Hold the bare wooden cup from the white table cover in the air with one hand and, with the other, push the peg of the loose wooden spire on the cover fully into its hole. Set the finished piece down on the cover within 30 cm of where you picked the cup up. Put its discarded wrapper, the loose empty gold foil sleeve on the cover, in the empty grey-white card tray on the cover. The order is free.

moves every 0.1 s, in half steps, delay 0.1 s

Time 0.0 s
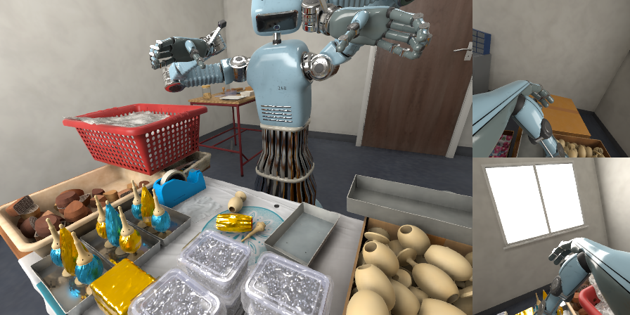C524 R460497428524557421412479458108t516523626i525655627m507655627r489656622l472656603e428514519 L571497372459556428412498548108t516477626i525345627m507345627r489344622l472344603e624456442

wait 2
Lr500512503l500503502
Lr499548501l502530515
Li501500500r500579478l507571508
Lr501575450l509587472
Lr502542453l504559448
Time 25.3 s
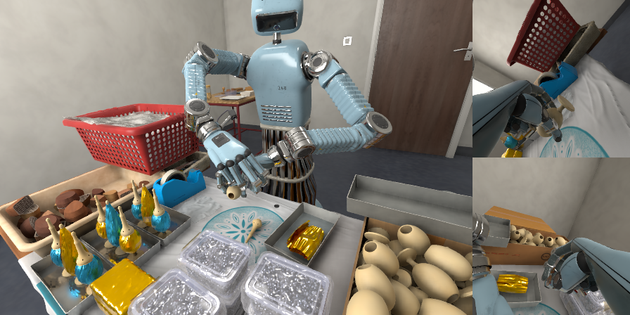C524 R507570367535594505540490409000t516581622i524589626m505588625r491564561l478561553e470497463 L494594401477595478593514465039t516437628i525383628m506381628r491436558l478437551e606559425

Rt501502499i500499499m501499500r500500497 L513480494501494508500
Rt500497501i501501500m501502501r500500497l500501497 L523464490504486511500
Rt500493502i501503501m500504502r500501497l499501497 L532448484507480517500
Rt499493503i501503502m500504502r500501499l500500499 L541436482510476521500
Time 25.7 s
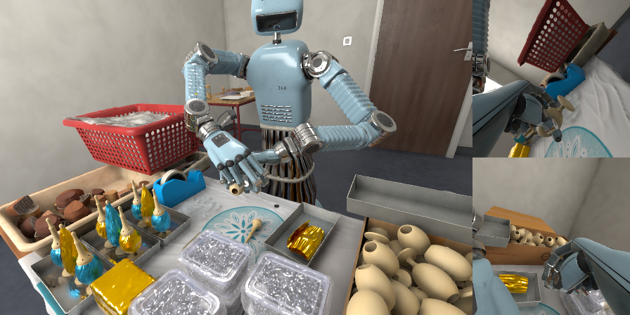C524 R507570367535594505540490409000t516578623i525590626m506590626r491564557l478563549e470497463 L499586399471593478594524475039t516437628i525383628m506381628r491436558l478437551e613559428

Rr500500503l501499503 L545430480510474523500
Rt500504499i499498499m500498499r500499505l501499505 L545428480511474524500
Rt501512495i498493497m500493497 L545428478511472524500
R500504502498498502500t502515494i497492497m499491496r500500501l500500501 L543430478511472524500
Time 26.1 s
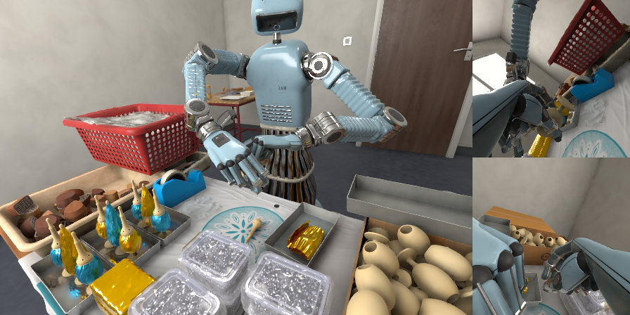C524 R507570367535593505541490409000t516578624i525590626m506590626r491564561l478562553e470497463 L508570394459589478591542497039t516437628i525383628m506381628r491436558l478437551e625557435

R501512504499496506500t501510496m499494497r500501499l500500499 L541434478512474522500
R499522506498492511500t501503501i500502500m500502500r500500501l501500501 L530446476516474521500
R499530508495488515500t499488505i502512501m501515502r500497505l501499504 L520456476518476521500
R500542510495486519500t500484504i503520502m501523503r500499509l501499508 L512468475522478518500
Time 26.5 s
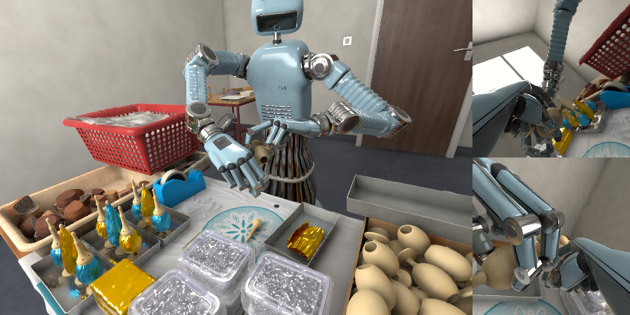C524 R507574368528596505547491412000t516580625i525593626m506593626r491563562l478561555e471499462 L515557389449583479581555520039t516437628i525383628m506381628r491436558l478437551e631558441

R500548512494484521500t500484502i501520501m501519502r500501506l500500504 L506474475526478518500
R500550512492482524500t500489500m500511500r500501505l500500502 L503478473526478518500
R500550512494482523500t500499500l501500502 L502478475526480518500
R500544512495484519500i499501500r499500503l501500502 L502480477523482516500
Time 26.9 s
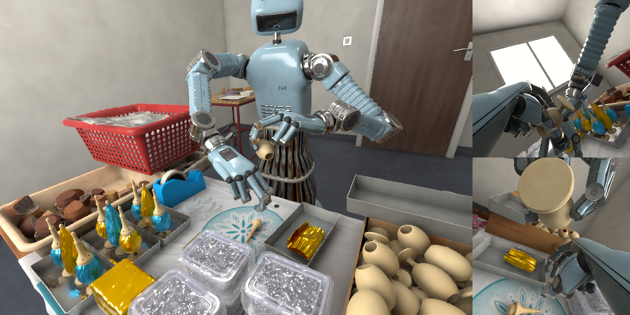C524 R506586371510599503559496419033t515563629i526613627m507612627r491563570l479561560e473504461 L516552383440579487568559544039t516437628i525383628m506381628r491436558l478437551e626565444

R499534508495488517500t501504499l501500502 L502484479521484514500
R499524506496492513500t501503498l501500502 L501488486514488510500
R501516506497494507500 L501490492507492507500
Rt500500499
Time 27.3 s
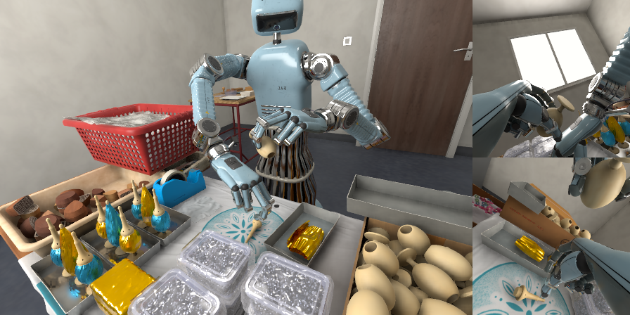C524 R506592372500600500565500424030t516566627i525613628m506612627r491563572l479561563e474507461 L516549379435575490558558557039t516437628i525383628m506381628r491436558l478437551e620570446

hold
hold
hold
R498510500
R500524500
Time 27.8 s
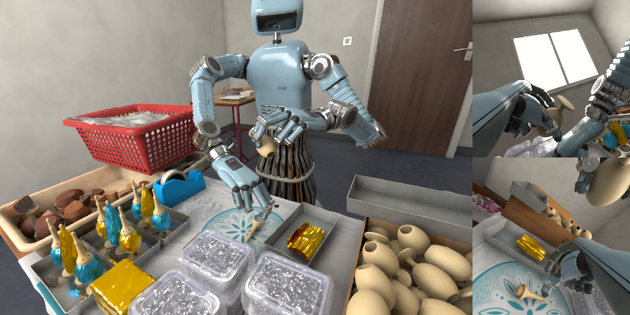C524 R505592372500600500565500424030t516566627i525613628m506612627r491563572l479561563e474508461 L516549379435575490558558557039t516437628i525383628m506381628r491436558l478437551e620571447

R500540500
R502548500
R500544500e507550503
R500536502e505542503
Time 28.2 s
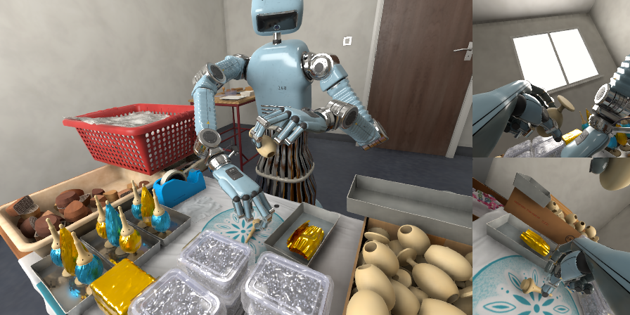C524 R506601372500600500565500424030t516566627i525613628m506612627r491563572l479561563e476518461 L516549379435575490558558557039t516437628i525383628m506381628r491436558l478437551e620571447

R498528500e507532503
R500520500e509524502
R500512500
R500506500
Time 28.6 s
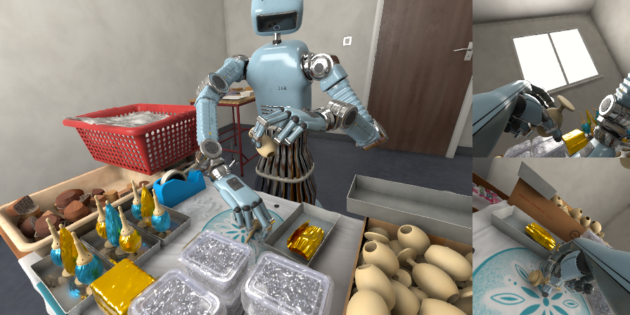C524 R506607372501600500565500424030t516566627i525613628m506612627r491563572l479561563e478524461 L516549379435575490558558557039t516437628i525383628m506381628r491436558l478437551e620571447

R500504502
hold
hold
hold
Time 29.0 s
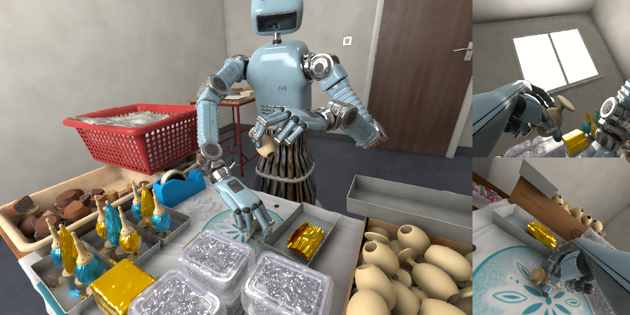C524 R506608372500600500565500424030t516566627i525613628m506612627r491563572l479561563e478524461 L516549379435575490558558557039t516437628i525383628m506381628r491436558l478437551e620571447

hold
Rt500503501i500495500m500495500
Rt500505501
Rt500506500i500495500m500495500
Rt500505499i500495500m500495500
Ri500495500m500495500
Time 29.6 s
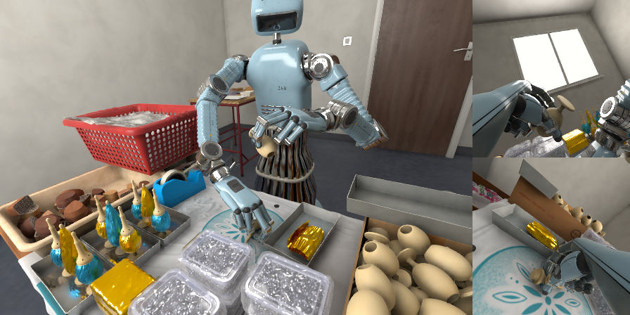C524 R506608372500600500565500424019t516571627i525607628m506607627r491563572l479561563e478524461 L516549379435575490558558557039t516437628i525383628m506381628r491436558l478437551e620571447

Ri500495500m500495500
Ri500495500m500495500
Ri500495500m500495500
Rt500505499i500495500m500495500
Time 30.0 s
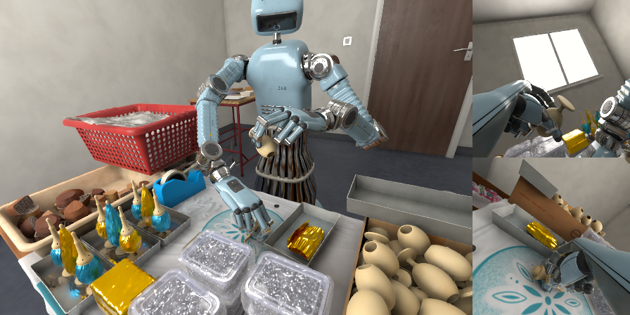C524 R505608372500600500565500424009t516575627i525601628m506601627r491563572l479561563e478524461 L516549379435575490558558557039t516437628i525383628m506381628r491436558l478437551e620571447

Ri500495500m500495500
Rt500501500i500500499m501500500
R500500500t500506497i499497498m500497498r500500498l501500498
Rt501512494i498493497m499493496r500499496l501500496
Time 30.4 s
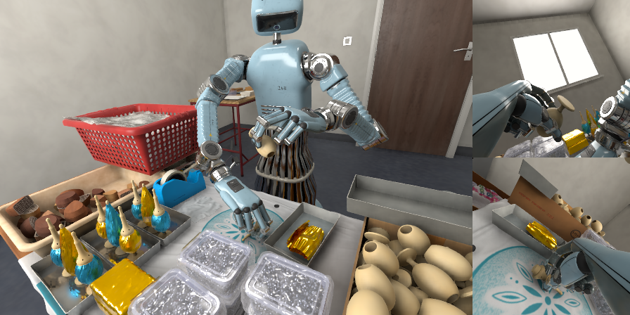C524 R505608372500600500565500424007t516575627i526599628m507598628r491563572l479561563e478524461 L516549380435575490558558557039t516437628i525383628m506381628r491436558l478437551e620571447

Rt502517492i498490497m499490496
R500498500t502515493r500500496l501500496
R500490500t502514494r500500496l501500497
R500480502r500500496l501500497
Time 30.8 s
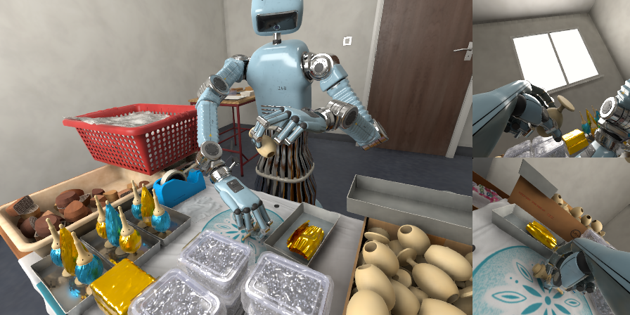C524 R505608372500600500565500424003t516578625i525598627m507598626r491562567l480561558e478524461 L516549379435575490558558557039t516437628i525383628m506381628r491436558l478437551e620571447

R500466502r499500496l500500497
R500458502
R500462500r499500496l500500497
R500474500
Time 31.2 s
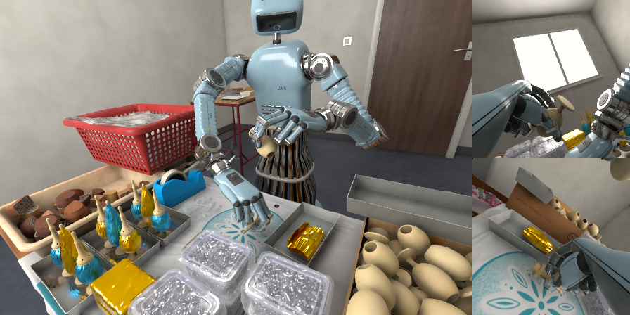C524 R505600372500600500565500424003t516578625i525598627m507597626r491562563l479561554e474515461 L516549380435575490558558557039t516437628i525383628m506381628r491436558l478437551e620571447

R500488500r500501497l500501497
hold
hold
R498496502504500497500r499502498 L500498500504500501500
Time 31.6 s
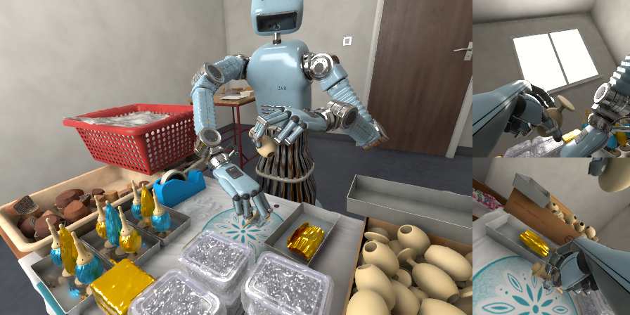C524 R505598372500600500565500424003t516578625i525598627m507597626r491562560l478562551e474514461 L516549379435575490558558557039t516437628i525383628m506381628r491436558l478437551e620571447

R499490504505502493500 L500496500509498504500
R499484504508506488500 L500494500516498509500
R499480506513508483500 L500490500523500512500
R498474509516512479500 L500490500529500513500
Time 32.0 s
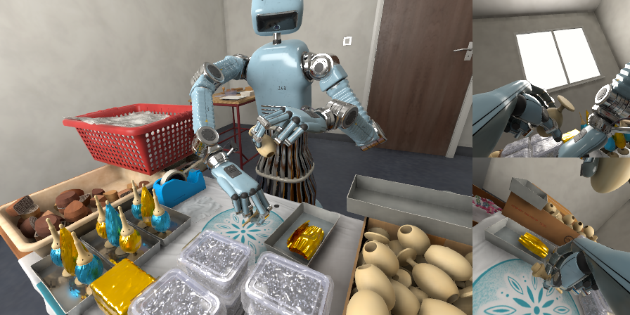C524 R505596373507600505563499422003t516578625i525598627m507597626r490564558l478562551e474513461 L515548380431572496555555563039t516437628i525383628m506381628r491436558l478437551e618572447

R498472511518512474500 L500490500531498515500
R496470511520512474500 L498488500531498517500
R496472509520512474500 L498488500532498519500
R498472509520512474500 L500490500532498517500
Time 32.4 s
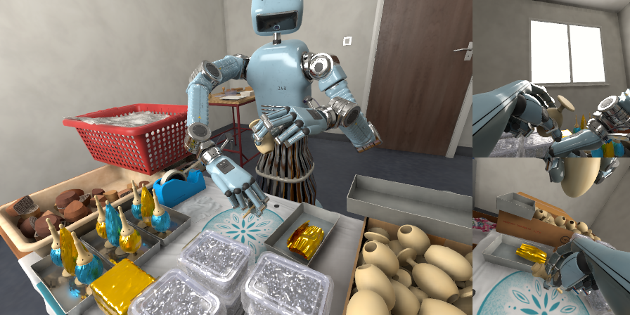C524 R506589375527595517555500417003t516578625i525598627m507597626r490564558l478562551e472512462 L515545380423562512548544576039t516437628i525383628m506381628r491436558l478437551e614574447

R498474511519512472500 L500490500531498517500
R496472511519514472500 L498490500531498517500t499487498r499499499
R498472513520514474500 L498490502531498517500
R498472513520512474500 L500490502531498517500
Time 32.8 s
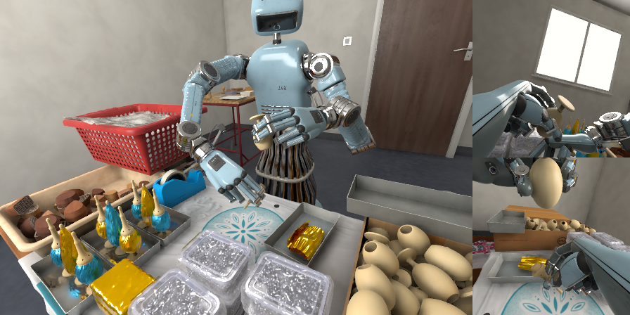C524 R506584378546585526547502412003t516578625i525598627m507597626r490564558l478562551e470512463 L514543381416549524542532585039t515437628i525383628m506381628r490436558l478437551e611576448

R498474511520512474500 L498492502531500517500
R496474511520512474500 L498492502532500517500
R498474513519512472500 L498490502531498517500
R501474514520512474500 L498490502531498517500
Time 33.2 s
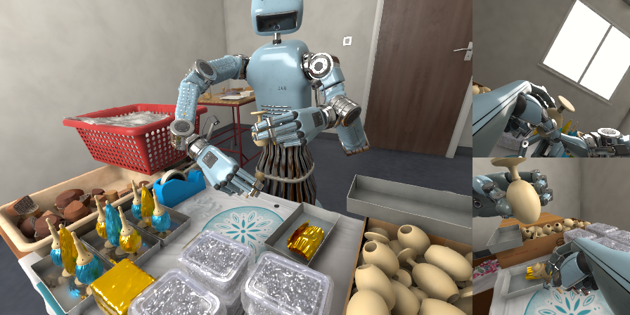C524 R506576381566567533538507408003t516578625i525598627m507597626r490564558l478562551e466511465 L514540381410527534538513592039t514438628i525384628m506381628r490436557l478437550e606578449

R498476513520512474500 L498492502530498517500e473512509
R498474513518512474500 L498492502527498515500
R498474513518512474500 L496492503525498514500t502486498i499512498
R501474514518512474500 L498494502518500509500
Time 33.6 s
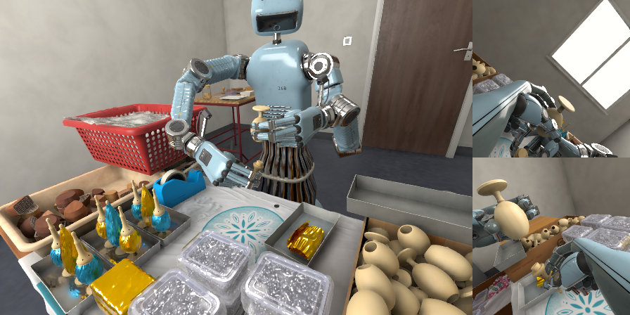C524 R507570383581547534531514406003t516578625i525598627m507597626r490564558l478562551e461509468 L513537382407508536536497593039t514438628i525384628m506381628r490436557l478437550e600581451

R500476512518512474500 L500498502511500504500
R499472508514510479500
R501470506512506486500 L500498500500500502500
R504470501507502493500e500476502 L500498500
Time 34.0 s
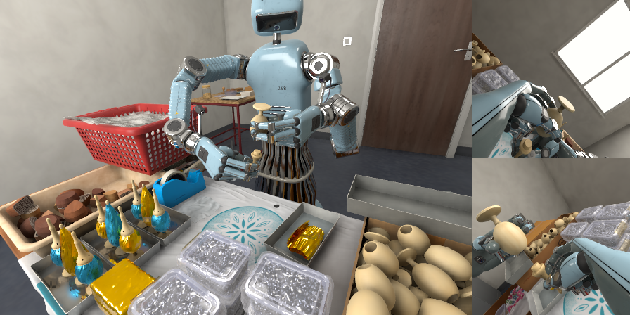C524 R507564385590530532527520406003t516578625i525598627m507597626r490564558l478562551e458507470 L513537382407502536536491593039t515438628i525383628m506381628r490436557l478437550e600581451

R506474499503500495500e504478501
R504480499 L500500502
R500486500500500500500
hold
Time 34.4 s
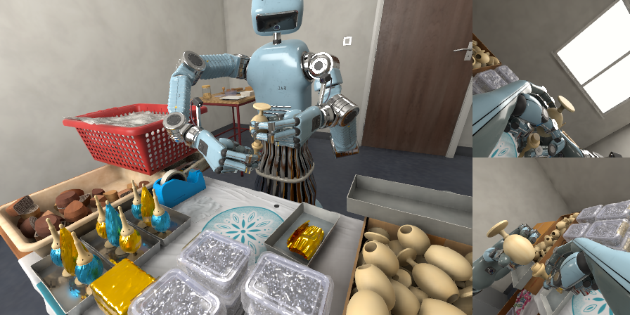C524 R508558385592524532526522406003t516578625i525598627m507597626r490564558l478562551e458503470 L513536382407502537536491593039t515438628i525383628m506381628r490436557l478437550e600581452

R500498500
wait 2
R500498500
R500496498498500500500
R499492496
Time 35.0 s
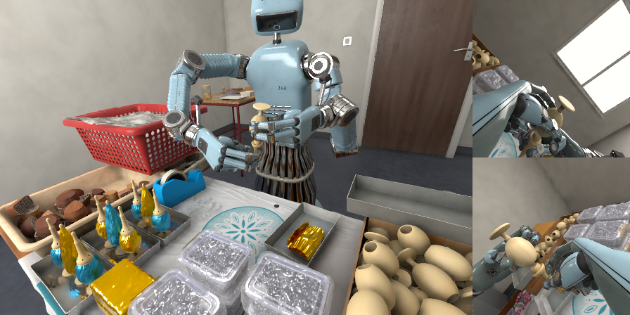C524 R508557385592525532526522406003t516578625i525598627m507597626r490564558l478562551e458502470 L513536382407502537536491593039t515438628i525383628m506381628r490436557l478437550e600581452

R500490498498500498500
R500488498
R500488498
R502490500
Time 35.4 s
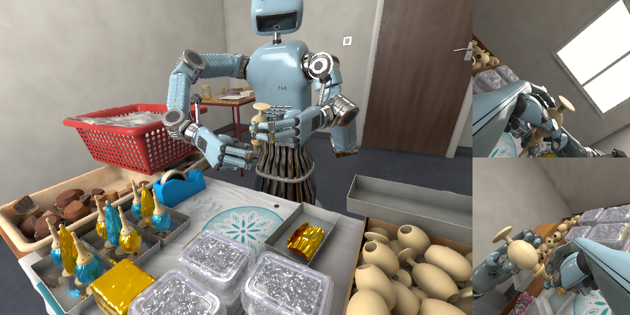C524 R508555384592525531526521406003t516578625i525598627m507597626r490564558l478562551e458502470 L513536382407502537536491593039t515438628i525383628m506381628r490436557l478437550e600581452

R502492500
hold
hold
hold
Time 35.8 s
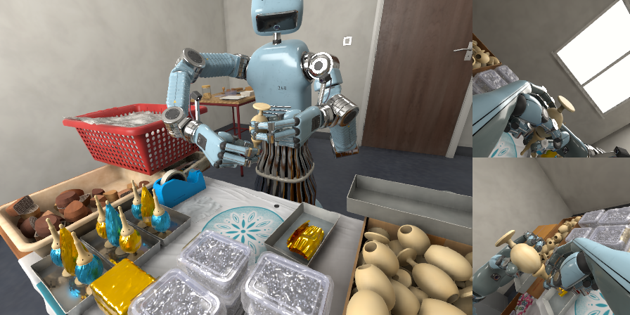C524 R508554384592525531526521406003t516578625i525598627m507597626r490564558l478562551e458501470 L513536382407502537536491593039t515438628i525383628m506381628r490436557l478437550e600581452

R500496502
R502492500
R502490500
R502492500
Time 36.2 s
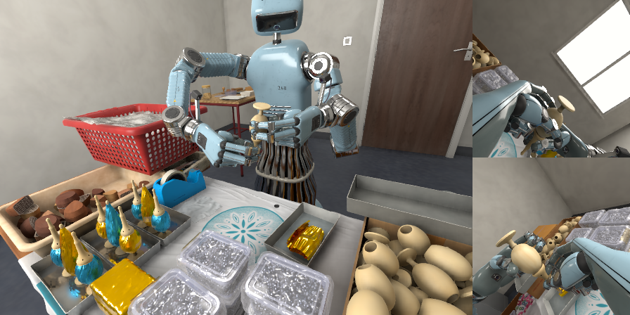C524 R508553384592525531526521406003t516578625i525598627m507598627r490564558l478562551e458500470 L513536382407501536536491593039t515438628i526383628m506381628r490436557l478437550e600581452

R500492500
hold
hold
hold
R502494498
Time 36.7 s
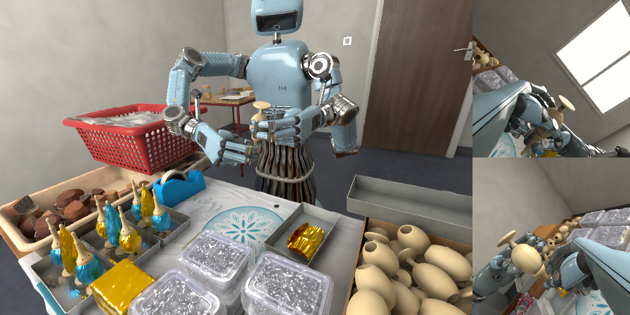C524 R508552384592525531526521406003t516578625i525598627m507598627r490564558l478562551e458500470 L513536382407501536536492593039t516438628i526383628m506381628r490436557l478437550e600581451

R502490498
R502486498
R502484498
R502484498
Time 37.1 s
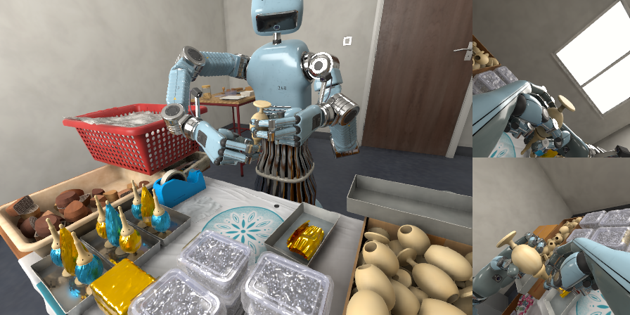C524 R509551383592525531526521406003t515578625i525598627m507598627r490564558l478562551e458499470 L513535382407501536536492593039t516438628i526383628m506381628r490436557l478437550e600581451

R502484498
R502486500498500500500
hold
Rt505514495m499490496r500501499
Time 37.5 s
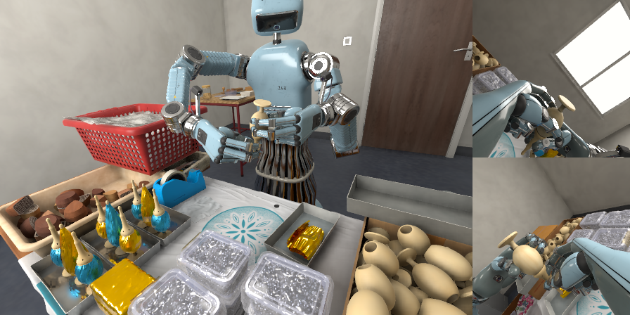C524 R509550384592526531526521406003t514577625i525598627m507597627r490564558l478562551e458498470 L513535382407501536536492593039t517438628i526383628m506381628r490436557l478437550e600581451

hold
R502490498
R502494498
R500498500
R498504502
R498508502
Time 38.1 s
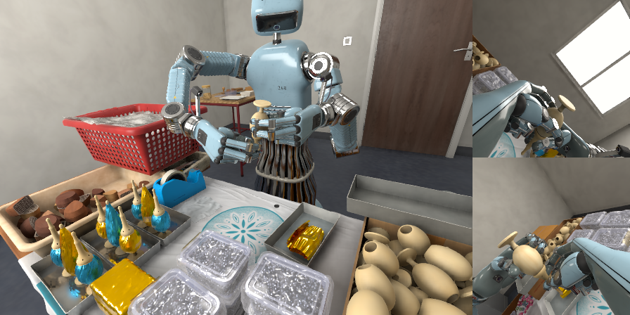C524 R509551384592525531526521406003t515577626i525598627m506597627r490565557l478562551e458499470 L513535382407501536536492593039t517438628i526383628m506381628r490436557l478437550e600581451

R498510502
R498510502
hold
hold
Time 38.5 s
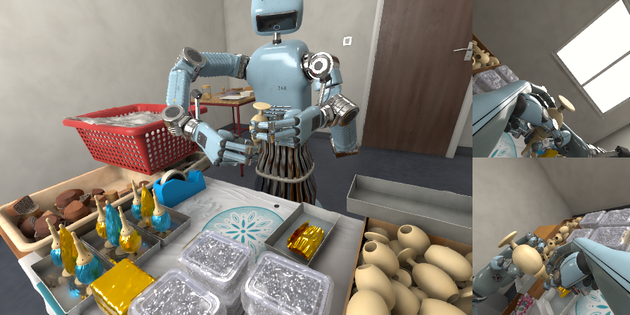C524 R508553384592525531526520406003t516577626i525598627m506597627r490565557l478562551e458501470 L513536382407502537536491593039t515438628i526383628m506381628r490436557l478437550e600581452

R500502502
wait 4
R500502502
hold
hold
hold
Rt501507497i499495498m500495498
Rt499500500i500499500m500499500
Rt500498500i500502500m500502500
R500500502t500496500i500504500m500504500
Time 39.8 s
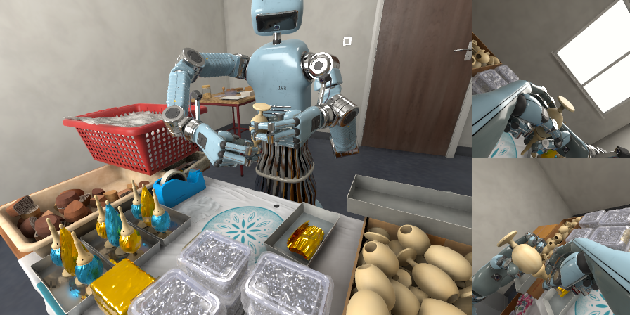C524 R508553384592525531526520406005t517576626i525598627m507598627r490565557l478562551e458501470 L513537382407502537536491593039t515438628i526384628m506381628r490436557l478437550e600581452

Rt500493501i500513500m500513500r500500502l500500502
Rt500489500i500515500m500516500r500496505l500500504
Rt500494500i500510500m500511500r500499508l501499505
Rt500497500r500500505l502499508
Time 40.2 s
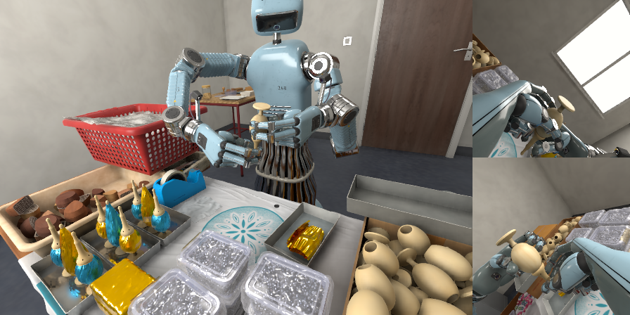C524 R508553384592525531526521406028t517567627i525612627m507612627r491562561l478562554e458501470 L513536382407502537536491593039t515438628i526384628m506381628r490436557l478437550e600581452

Rr500500504
Rt500501499r500502505l501499504
Rt500500498m500500501l501500502
Rr500500503l501500502
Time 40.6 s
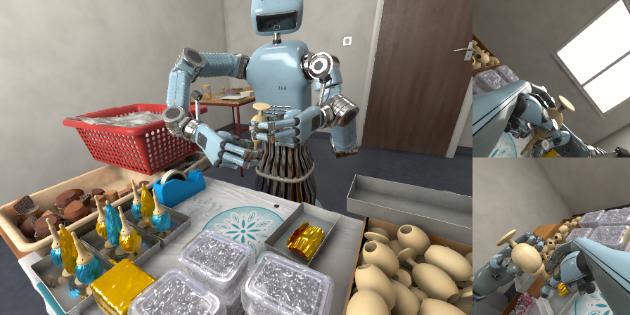C524 R508553384592525531526520406031t516566627i525613627m507614627r491563568l479561561e458501470 L513536382407502537536491593039t515438628i526384628m506381628r490436557l478437550e600581452

R496498499r500500502
R489498498r500499502
R479494496
R466490490
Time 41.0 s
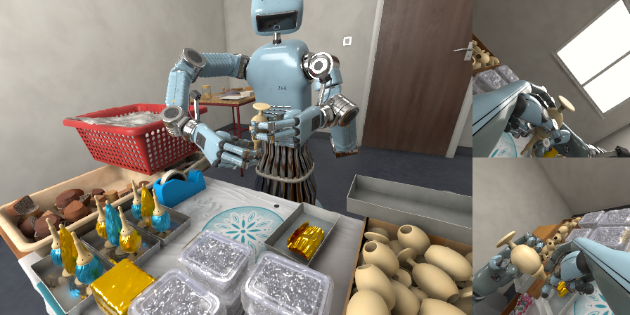C524 R507553384592525531526520406033t516564627i525613627m507614628r491563570l479561563e458501470 L513536382407502537536491593039t515438628i526384628m506381628r490436557l478437550e600581452

R453480490
R444466494498502502500
R443454498497504505500 L500500502500500498500
R447448501495504507500 L498504502495502497500
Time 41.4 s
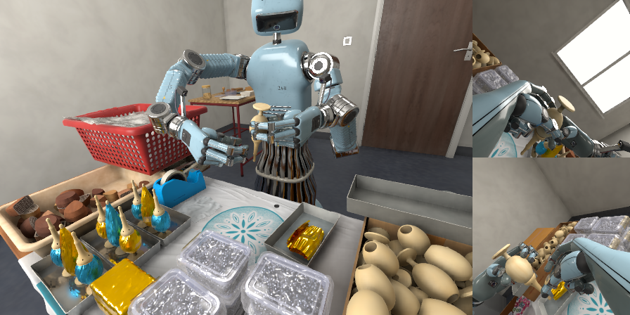C524 R496547382592527530525520405032t516564627i525613627m507614628r491563571l479561563e457500471 L513537382407502537536491593039t515438628i526384628m506381628r490436557l478437550e600581452

R460454503495504505500 L496512501490504492500
R472466503496504503500 L494520501485506486500t502486498m501513497
R484480503 L491526504481508483500
L491532506476510482500
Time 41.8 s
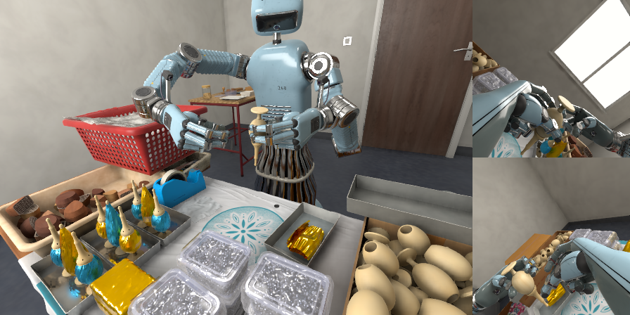C524 R487539382592531526521518404032t516564627i525613627m507614628r491563571l479561563e454495474 L512540382409512539539496592039t516438628i526384628m507381628r490436557l478437550e602579450

R500498500 L491534504474512478500
L489534504474512478500
L487534506474512478500
L487534506474512478500
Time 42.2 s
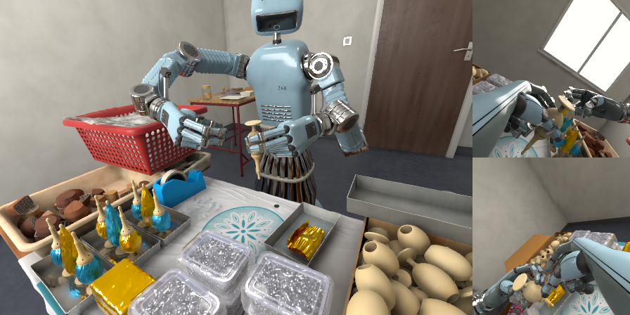C524 R487538382591531526522518404032t516564627i525613627m507614628r491563571l479561563e454495474 L510549384416535543548507588039t516438628i526384628m507381628r490436557l478437550e607577447

L487534506474510478500
L489534506474510478500
L489534506474512478500
L487534506474512478500
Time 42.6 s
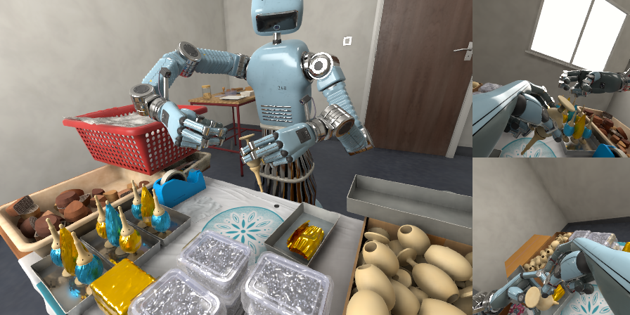C524 R487538382592531526522518404032t516564627i525613627m507614628r491563571l479561563e454495474 L507558385428557540557516581039t516438628i526384628m507381628r490436557l478437550e609574444

L487536508474510478500
L487536508474510478500
L487536508474512478500
L487534506474512478500
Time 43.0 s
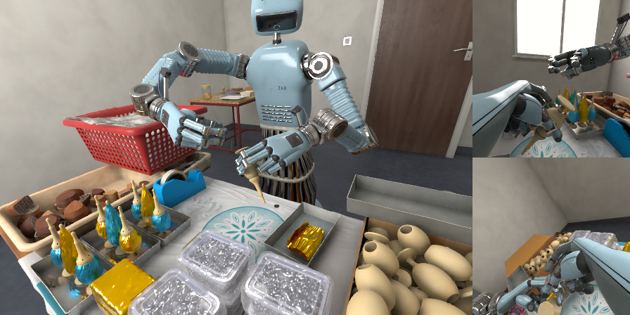C524 R487538382592531526522518404032t516564627i525613627m507614628r491563571l479561563e454495474 L505568386442575532567521571039t516438628i526384628m507381628r490436557l478437550e610572441

L485534509474510478500e492498491
L485536509474510478500
L486536511474512478500
L487536508474512478500
